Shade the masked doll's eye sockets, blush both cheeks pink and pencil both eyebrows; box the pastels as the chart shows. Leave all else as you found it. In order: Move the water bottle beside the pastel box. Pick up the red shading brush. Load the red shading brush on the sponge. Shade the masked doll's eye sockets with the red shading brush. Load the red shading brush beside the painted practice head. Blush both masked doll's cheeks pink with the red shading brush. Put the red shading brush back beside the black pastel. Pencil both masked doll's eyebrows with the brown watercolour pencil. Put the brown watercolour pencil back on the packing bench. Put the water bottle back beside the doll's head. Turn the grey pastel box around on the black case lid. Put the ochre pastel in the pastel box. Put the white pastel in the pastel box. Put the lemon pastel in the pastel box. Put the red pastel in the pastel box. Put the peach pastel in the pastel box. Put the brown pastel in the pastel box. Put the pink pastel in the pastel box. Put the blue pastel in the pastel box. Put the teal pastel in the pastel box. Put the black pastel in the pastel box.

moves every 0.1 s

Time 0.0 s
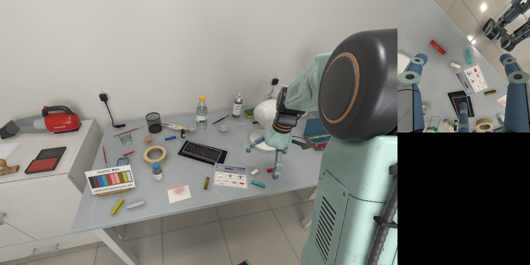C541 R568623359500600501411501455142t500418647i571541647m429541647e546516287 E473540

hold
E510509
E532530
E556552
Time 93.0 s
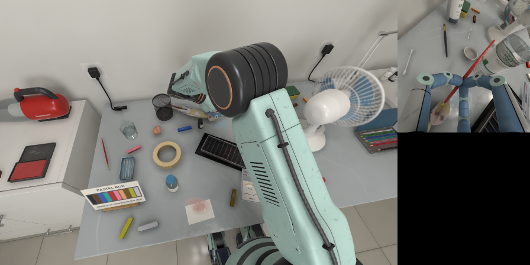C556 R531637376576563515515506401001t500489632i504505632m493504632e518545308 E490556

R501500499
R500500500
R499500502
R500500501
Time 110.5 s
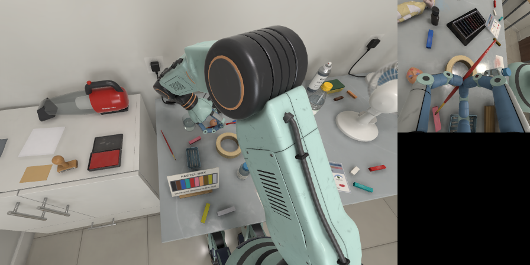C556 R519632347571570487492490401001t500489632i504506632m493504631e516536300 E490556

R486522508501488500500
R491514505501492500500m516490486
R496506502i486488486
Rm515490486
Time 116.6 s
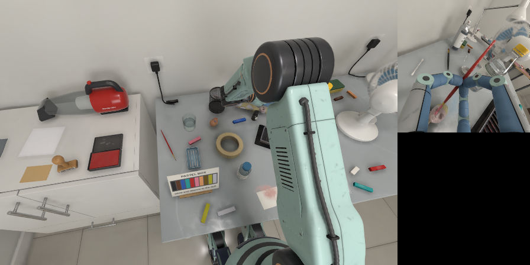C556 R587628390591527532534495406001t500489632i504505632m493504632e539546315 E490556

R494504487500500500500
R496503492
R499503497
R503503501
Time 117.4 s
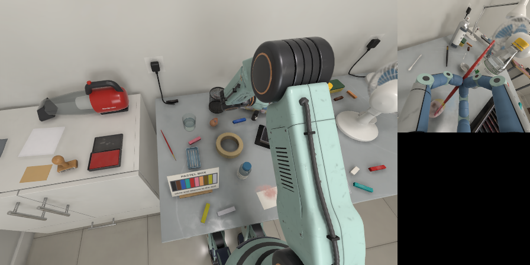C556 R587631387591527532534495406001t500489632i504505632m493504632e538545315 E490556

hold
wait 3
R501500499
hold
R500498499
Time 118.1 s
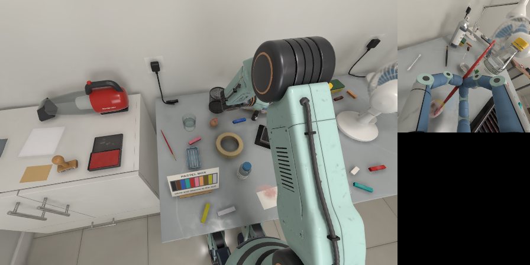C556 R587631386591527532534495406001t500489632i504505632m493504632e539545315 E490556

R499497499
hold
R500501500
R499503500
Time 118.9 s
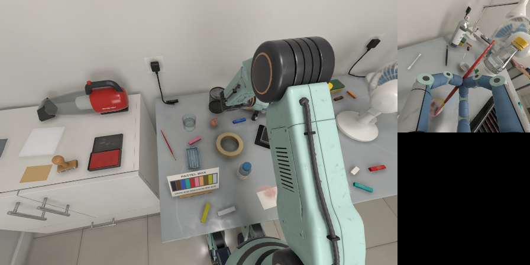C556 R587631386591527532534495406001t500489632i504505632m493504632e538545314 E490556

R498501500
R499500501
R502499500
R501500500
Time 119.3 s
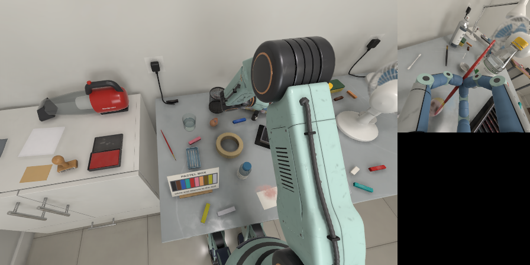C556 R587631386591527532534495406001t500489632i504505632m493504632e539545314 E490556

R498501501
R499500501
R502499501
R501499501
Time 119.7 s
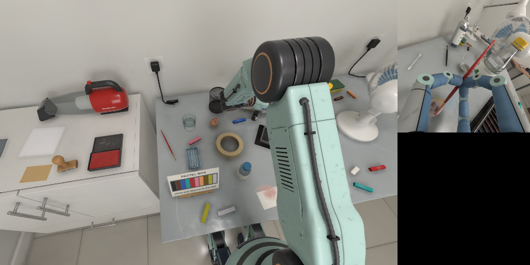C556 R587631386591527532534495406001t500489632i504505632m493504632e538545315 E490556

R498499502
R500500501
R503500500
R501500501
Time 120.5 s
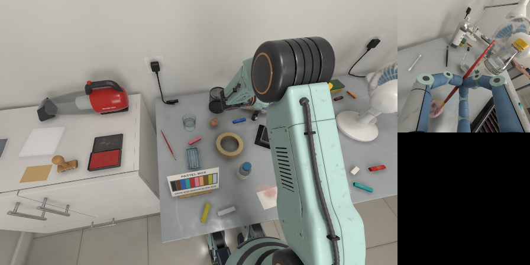C556 R587630387591527532534495406001t500489632i504505632m493504632e539545315 E490556

R498500501
R499500500
R502500499
R501500500
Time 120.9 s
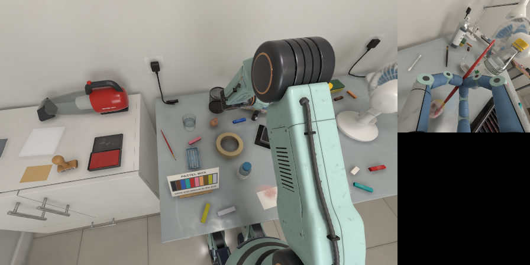C556 R587630387591527532534495406001t500489632i504505632m493504632e539545315 E490556

R498500501
R499500500
R502500499
R501501499
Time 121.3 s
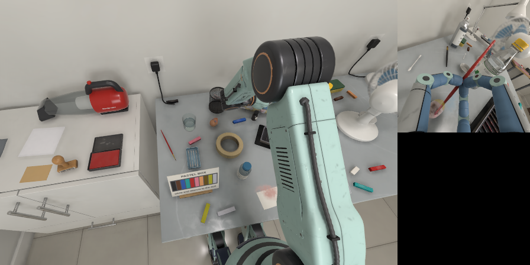C556 R587630387591527532534495406001t500489632i504505632m493504632e539545315 E490556

R498501500
R498501499
R501500498
hold
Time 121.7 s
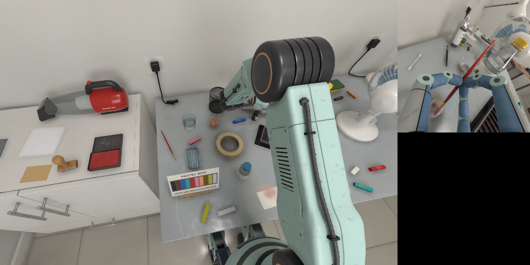C556 R587631386591527532534495406001t500489632i504505632m493504632e538545314 E490556

hold
hold
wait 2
R498501500
R497502500
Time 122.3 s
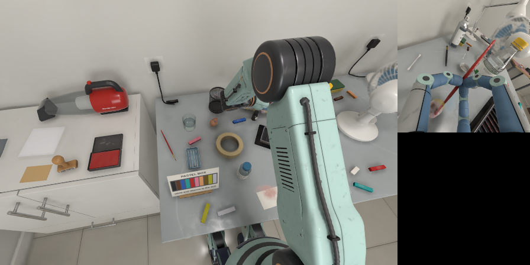C556 R587631386591527532534495406001t500489632i504505632m493504632e538545315 E490556

R500501499
R503500499
R501500499
R498501500
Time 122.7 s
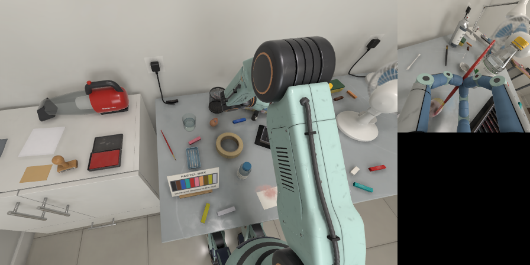C556 R587631386591527532534495406001t500489632i504505632m493504632e538545314 E490556

R499500500
R502499500
R501500501
R498500501
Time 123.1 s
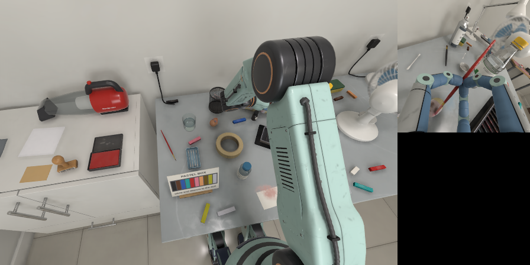C556 R587631386591527532534495406001t500489632i504505632m493504632e538545315 E490556

R499500501
R502499501
R501499501
R498500502
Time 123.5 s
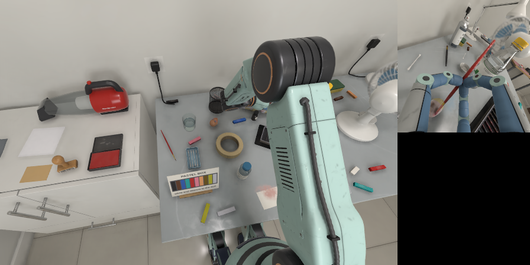C556 R587631386591527532534495406001t500489632i504505632m493504632e538545315 E490556

R499500501
R503500500
R501500500
R498500501
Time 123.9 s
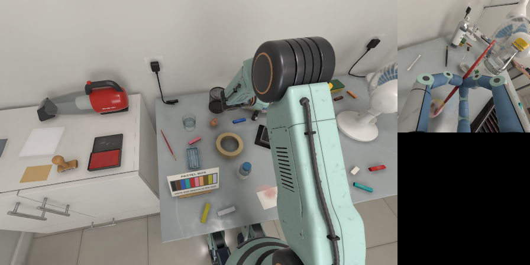C556 R587631387591527532534495406001t500489632i504505632m493504632e538545315 E490556

R499500501
R502500500
R501500500
R498500501
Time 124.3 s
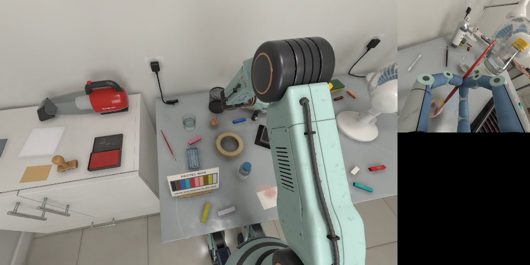C556 R587631387591527532534495406001t500489632i504505632m493504632e538545315 E490556

R499500500
R502500499
R501500499
R498500500
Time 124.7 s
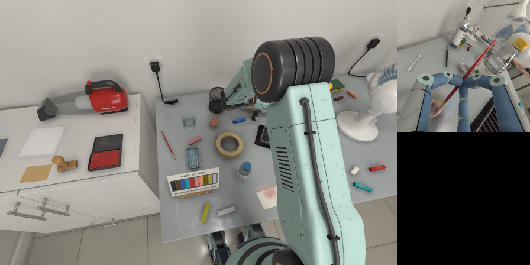C556 R587631387591527532534495406001t500489632i504505632m493504632e539545315 E490556

R499500500
R502500499
R501500499
R498500500
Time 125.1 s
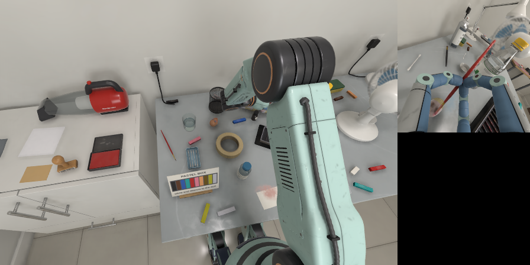C556 R587631386591527532534495406001t500489632i504505632m493504632e538545315 E490556

R499500500
R501500499
R502500499
hold
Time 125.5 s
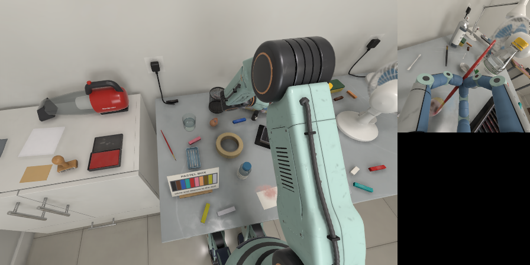C556 R587631386591527532534495406001t500489632i504505632m493504632e538545314 E490556

hold
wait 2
R500498500500501500500
R500496502
R502496507
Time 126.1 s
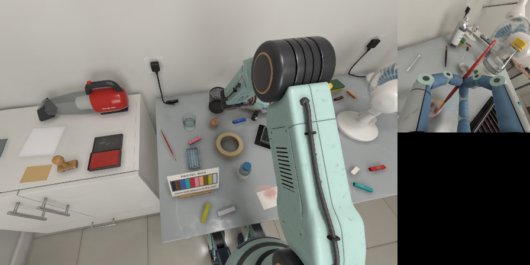C556 R587630386591527531533495406001t500489632i504505632m493504632e539545314 E490556

R504496513
R506495518
R507495520
R506496517
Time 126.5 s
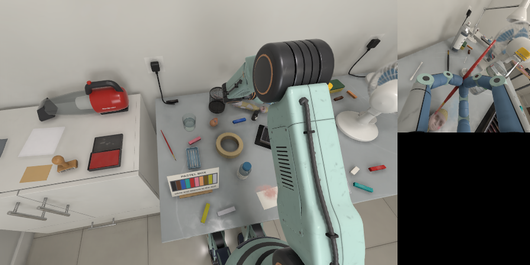C556 R589628393591527531533495406001t500489632i504505632m493504632e540547316 E490556

R504497512
R502498506
hold
hold
hold
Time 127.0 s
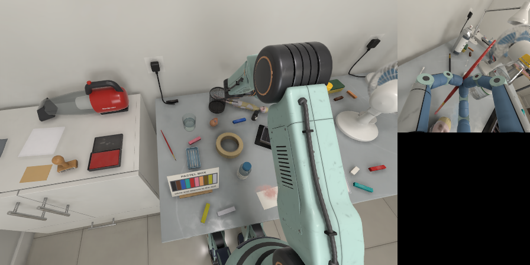C556 R591627397591527531533495406001t500489632i504505632m493504632e541548317 E490556

hold
R498501495
R496503490
R495503488
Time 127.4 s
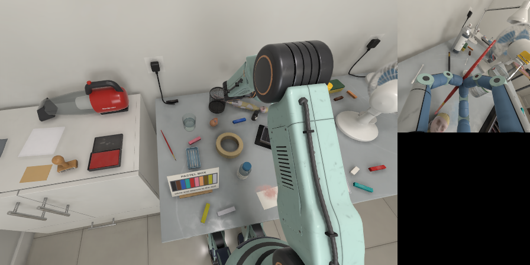C556 R590627395591527531534495406001t500489632i504505632m493504632e540548316 E490556

R495503488
R495503488
R495503488
R495503489500500500500
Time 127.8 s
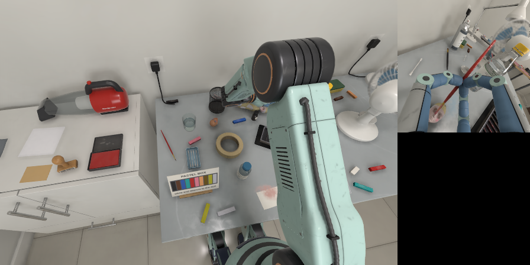C556 R587629389591526531534495406001t500489632i504505632m493504632e539546315 E490556

R496503491
R498503495
R499502499
R499503500
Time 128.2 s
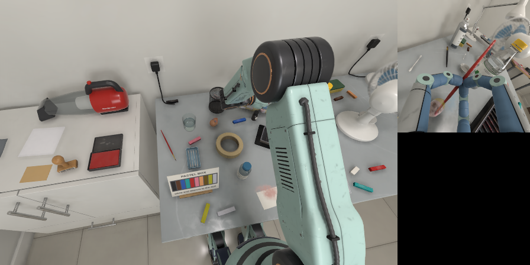C556 R586630387591526531534495406001t500489632i504505632m493504632e538545315 E490556

R499503500
R500502500
R502500499
R501500499
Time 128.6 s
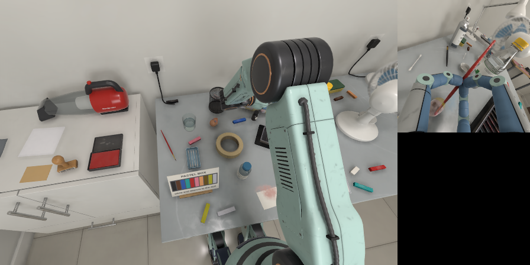C556 R587631387591527531534495406001t500489632i504505632m493504632e538546315 E490556

R499500501
R499501501
R501500499
R500500499
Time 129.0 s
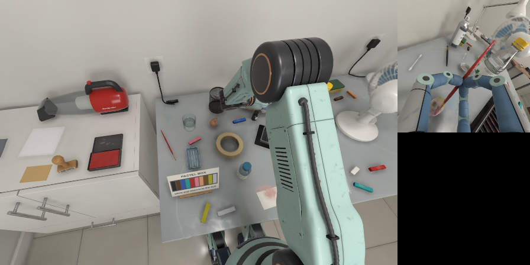C556 R586631387591527531534495406001t500489632i504505632m493504632e538546315 E490556

R499500501
R500500501
R502499501
R500500501
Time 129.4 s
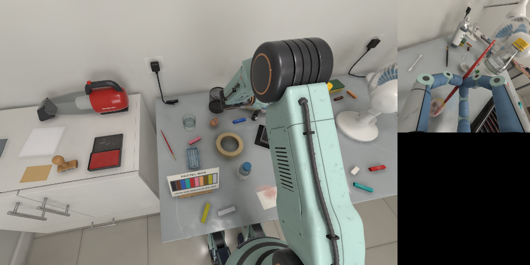C556 R587631387591527531534495406001t500489632i504505632m493504632e538546315 E490556

R498501502
R499500502
R502499500
R501499500
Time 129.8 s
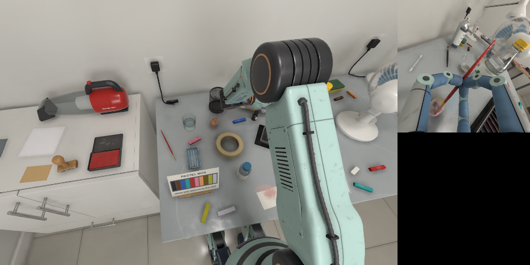C556 R586631388591527531534495406001t500489632i504505632m493504632e538546315 E490556

R499500501
R500500501
R502499500
R500500500
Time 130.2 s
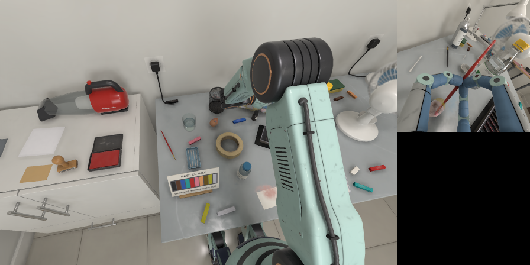C556 R587630388591527531534495406001t500489632i504505632m493504632e538546315 E490556

R498501501
R499500500
R502499499
R501500500
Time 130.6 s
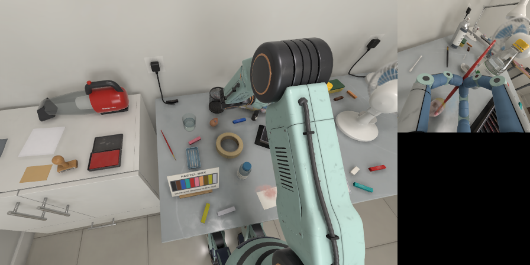C556 R587630388591527531534495406001t500489632i504505632m493504632e538546315 E490556

R498501501
R499501500
R502500499
R501500499
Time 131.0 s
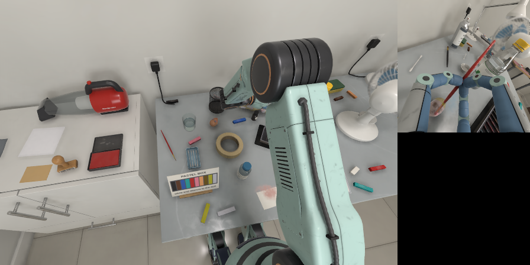C556 R587631388591527531534495406001t500489632i504505632m493504632e538546315 E490556

R498501500
R498501499
R501499498
R502499499
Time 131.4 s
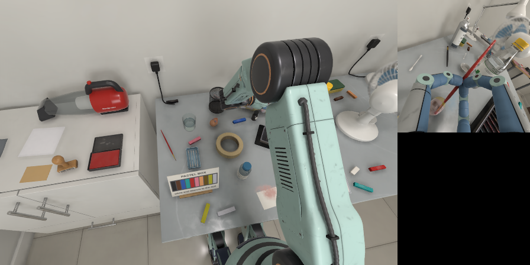C556 R586630387591527531534495406001t500489632i504505632m493504632e538546315 E490556

hold
hold
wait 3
R499501501
R500500500
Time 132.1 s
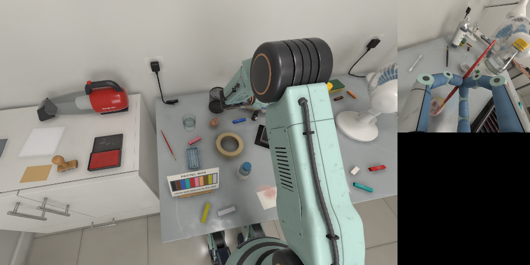C556 R586631387591527531534495406001t500489632i504505632m493504632e538546315 E490556

R502500499
R501500500
R499500501
R499500500
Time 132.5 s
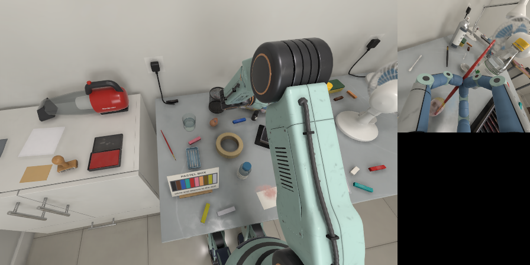C556 R586631387591527531534495406001t500489632i504505632m493504632e538546315 E490556

R501500499
R500500500
R499500501
R500500501
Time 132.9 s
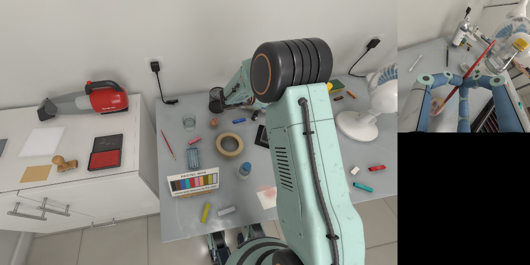C556 R586631387591527531534495406001t500489632i504505632m493504632e538546315 E490556

R502499500
R500500501
R498501502
R499500502
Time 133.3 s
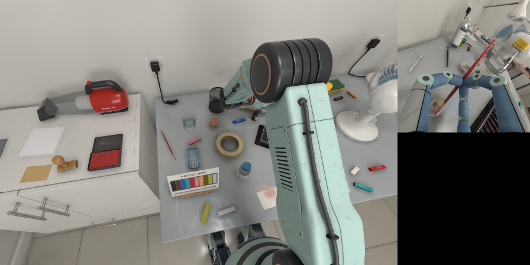C556 R586631388591527531534495406001t500489632i504505632m493504632e538546315 E490556

R502499500
R501499500
R498500501
R499500501
